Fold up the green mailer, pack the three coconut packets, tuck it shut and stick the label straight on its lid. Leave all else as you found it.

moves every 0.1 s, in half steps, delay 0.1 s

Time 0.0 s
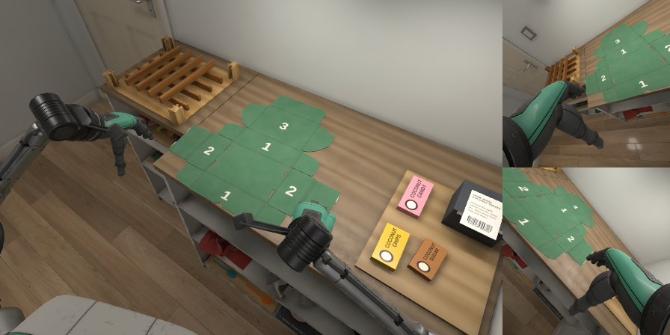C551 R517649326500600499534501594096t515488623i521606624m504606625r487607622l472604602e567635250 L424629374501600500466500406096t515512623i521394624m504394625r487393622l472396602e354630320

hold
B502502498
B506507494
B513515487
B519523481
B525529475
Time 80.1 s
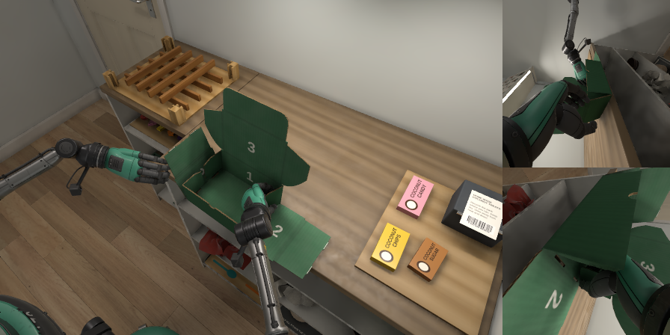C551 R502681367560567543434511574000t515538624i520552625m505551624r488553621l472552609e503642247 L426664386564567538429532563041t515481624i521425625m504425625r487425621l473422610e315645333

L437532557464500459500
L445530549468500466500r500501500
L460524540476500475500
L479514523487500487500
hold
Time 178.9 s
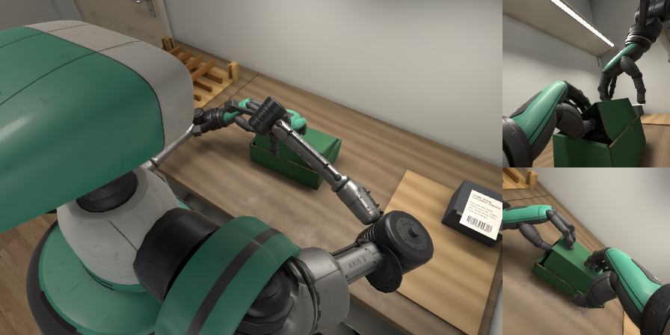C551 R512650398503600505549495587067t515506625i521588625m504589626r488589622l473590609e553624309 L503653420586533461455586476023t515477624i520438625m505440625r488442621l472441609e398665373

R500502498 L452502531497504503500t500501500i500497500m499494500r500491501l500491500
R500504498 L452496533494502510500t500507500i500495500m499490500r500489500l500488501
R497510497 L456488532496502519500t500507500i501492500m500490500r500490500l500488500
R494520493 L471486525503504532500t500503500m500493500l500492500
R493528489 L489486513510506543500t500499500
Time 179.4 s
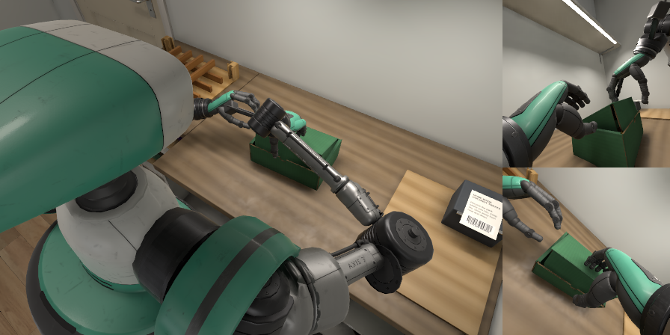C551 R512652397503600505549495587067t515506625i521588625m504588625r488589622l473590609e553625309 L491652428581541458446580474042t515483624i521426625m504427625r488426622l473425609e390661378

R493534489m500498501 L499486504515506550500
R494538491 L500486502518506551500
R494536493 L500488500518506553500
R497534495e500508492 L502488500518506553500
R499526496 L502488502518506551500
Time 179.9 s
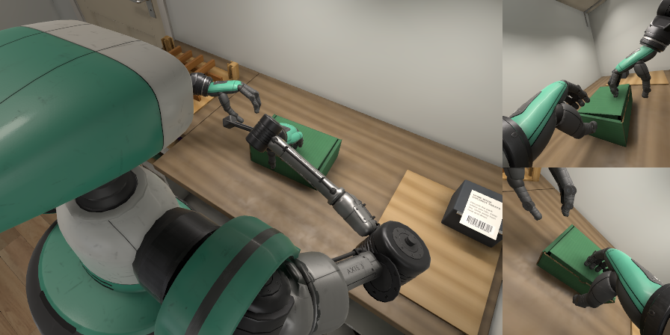C551 R510660395503600505549495587067t515506625i521588626m504588625r488589622l473590609e552628306 L489651429550578462414550488042t515482624i521425625m504425625r488425622l473423609e381647394

R500518498m499498500 L502490502518508551500
R500510500 L502492502517506547500
R500504498i500498500m500496500r500498500l500498500 L502492500515504540500
R500488498t500506499i500492500m500492500r500492500l500492500 L502494500510504524500
R500470498t500509499i500488500m500488500r500488500l500488500 L500496500505502511500
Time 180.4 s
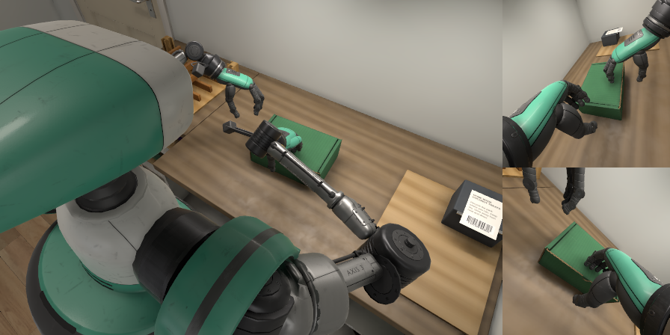C551 R510663395503600505549494587065t515506625i521587626m504587625r488588622l473588609e552629305 L488649430512596473401512497042t515482624i521424625m504425625r488425622l473423609e388634407

R500456500t500510500i500488500m500488500r500488500l500489500
R500456500t500511500i500494500m500495500r500490500l500495500
R500472500i500494500m500495500r500495500l500496500 L500500498500500500500
Rt500508499i500493499r500497500
Rt500499500i500498500m500498500
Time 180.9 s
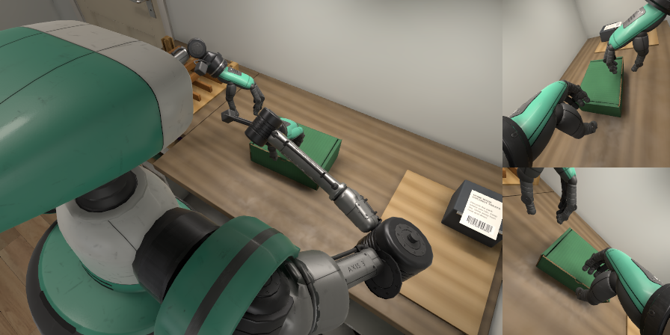C551 R510655395503600504549495587036t515521624i521572626m504573625r488573622l473575609e553627307 L488649430509596474400509497042t515482624i521424625m504425625r488425622l473423609e389633408

Rt500504500i500497500m500498500
Rt500499500i500502500m500499500 L500498500
R498500500502500502500i500501500
R499498504503500503500
R502496508506500507500
R503494512510502510500e495522485
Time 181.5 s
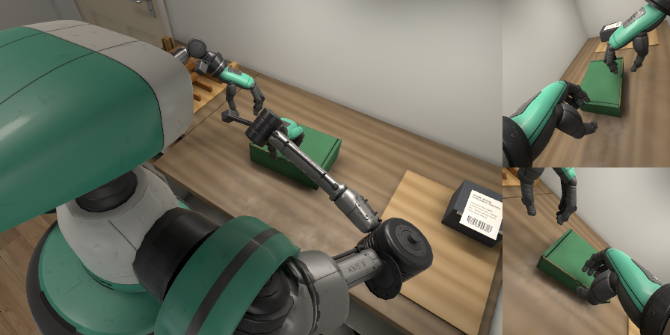C551 R510655395501600505549495587033t515522624i521571625m504571625r488572622l473574609e553627307 L488649430509596474400509497042t515482624i521424625m504425625r488425622l473423609e389633408

R507492513513502513500e489536478
R514488515518504516500e488540472
R524488517520506518500e486544466
R535488517522508518500e483548461
R548490512524510515500e479550453
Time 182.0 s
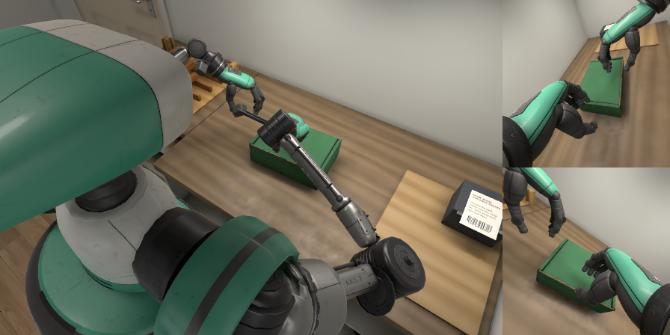C551 R512652400489598519552490585033t515522624i521571625m504571625r488572622l473574609e550635301 L488649430509596474400509497042t515482624i521424625m504425625r488425622l473423609e389632408

R563492506528514514500e478550446
R580494499527518512500e474550438
R597500486526522508500e469548433
R612506471525524503500e465544426
R623514456522526497500e462540420
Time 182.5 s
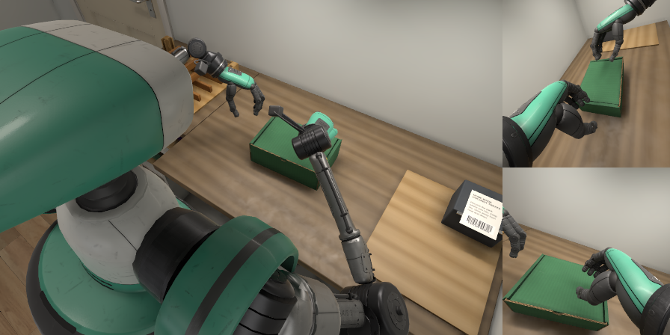C551 R531650401481588543566479572033t515522624i521571625m504571625r488572622l473574609e544648286 L488649430509596474400509497042t515482624i521424625m504425625r488425622l473423609e389632408

R630518438521528491500e459532417
R634522421515530486500e456524415
R632524405510530481500e456516415
R628520394507530476500e457508417
R619518383502528473500e457500419
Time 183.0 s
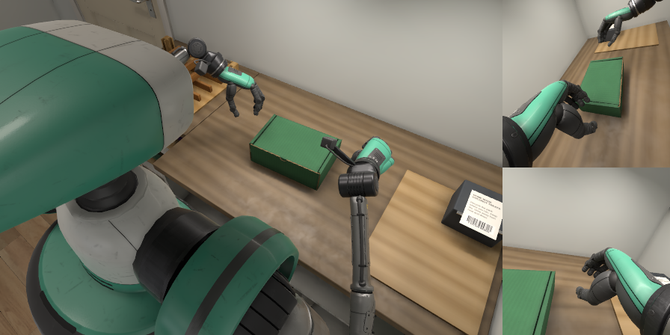C551 R567655384502581559579462549033t515522624i521571625m504571625r488572622l473574609e533655264 L488649430509596474400509497042t515482624i521424625m504425625r488425622l473423609e389632408

R608512379497524470500e460492423
R594506379493520469500e461486429
R580500382489518468500e465484434
R568492391487516470500e468480441
R556488401488512472500e472478449
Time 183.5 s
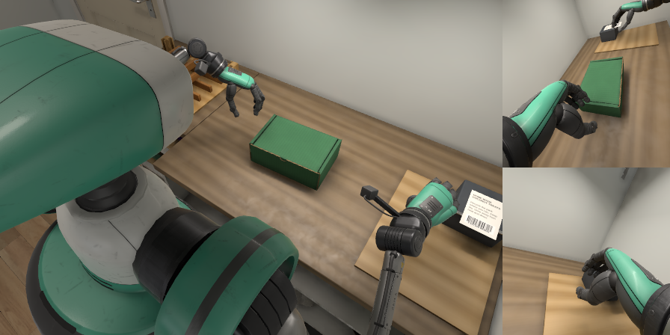C551 R596658352535577553574443535033t515522624i521571625m504571625r488572622l473574609e523652243 L488649430509596474400509497042t515482624i521424625m504425625r488425622l473423609e389633408

R546484414488508474500e476478456
R535486427487506476500e480480464
R526484441487504480500e485482471
R519486457491504486500e489486478
R512490471494502491500e493490485
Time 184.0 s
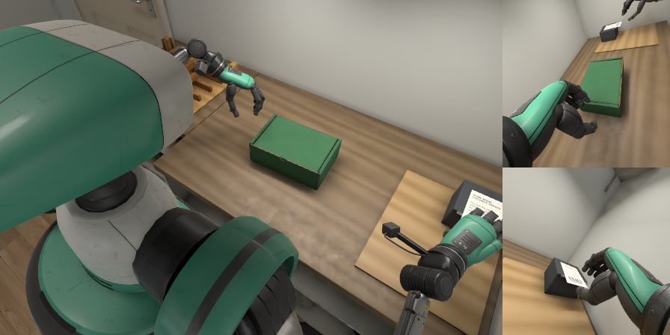C551 R608654329555572541562431537033t515522624i521571625m504571625r488572622l473574609e518646232 L488649430509596474400509497042t515482624i521424625m504425625r488425622l473423609e389632408

R507494484497502495500e496494493
Re498498498
hold
hold
hold
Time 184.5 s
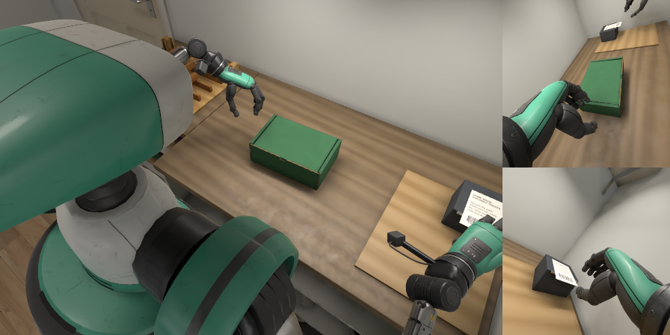C551 R610653325559571538559429539033t515522624i521571625m504571625r488572622l473574609e517645230 L488649430509596474400509497042t515482624i521424625m504425625r488425622l473423609e389632408

R512520506505500493500
R523542513509502486500
R529552518511502483500
R528548523509502486500
R527536527508500488500
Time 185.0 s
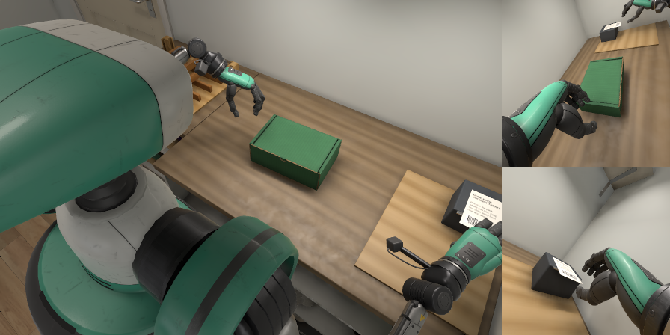C551 R615661328566562542553422534033t515522624i521571625m504571625r488572622l473574609e511655239 L488649430509596474400509497042t515482624i521424625m504425625r488425622l473423609e389632408

R527522529505500493500
R525510529503500495500
R523504528t500502500i500497500m500497500r500497500l500498500
R517502519t500504500i500495500m500495500r500494500l500495500
R508502508i500495500m500495500
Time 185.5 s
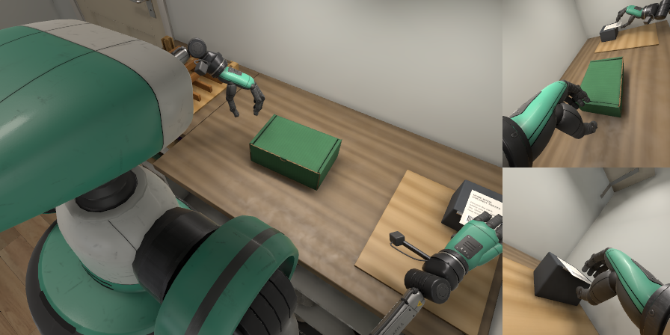C551 R622665336569557544548418531031t515523624i521569625m504569625r488570622l473573609e512662254 L488649430509596474400509497042t515482624i521424625m504425625r488425622l473423609e389632408

Rt500503500i500495500m500495500r500494500l500495500
R500500500t500503500i500495500m500495500r500494500l500495500
Rt499503500i500495500m500495500r500494500l500495500
Rt499503500i500495500m500495500r500494500l500495500
Rt500504500i500495500m500495500r500494500l500495500
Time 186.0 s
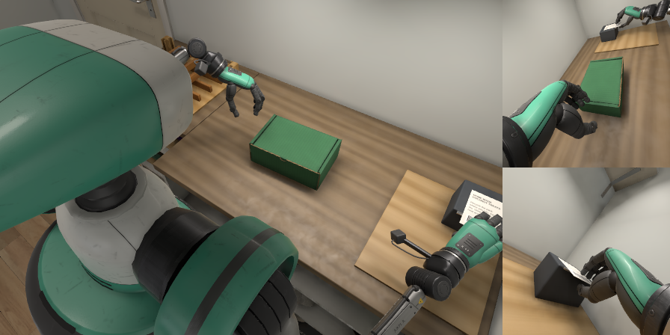C551 R622665337569558544549418531018t515528624i521561626m504561625r488560622l473564609e513663255 L488649430509596474400509497042t515482624i521424625m504425625r488425622l473423609e389632408

Rt500504500i500494500m500495500r500494500l500495500
Rt500504500i500494500m500495500r500494500l500495500
Rt500504500i500499499m500500499l500495500
Rt500504500i500500499m500500499l500495500
Rt500504500l500496500
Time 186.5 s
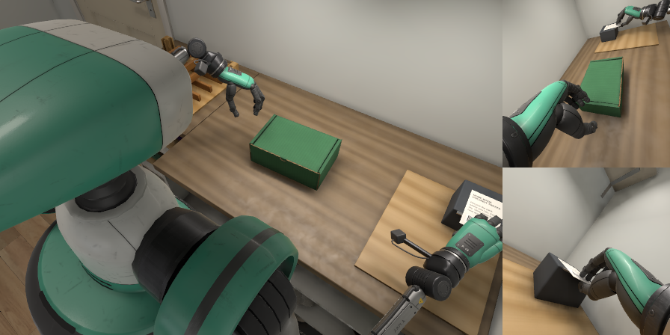C551 R622665337569557544548418531007t515534624i521556626m504556625r487553622l473556609e513663255 L488649430509596474400509497042t515482624i521424625m504425625r488425622l473423609e389632408

Rt500504500
R500500500t500505500r500498499
Rt500502500
Rt501506498i500497499m500498499
R502498502t501508497i500496499
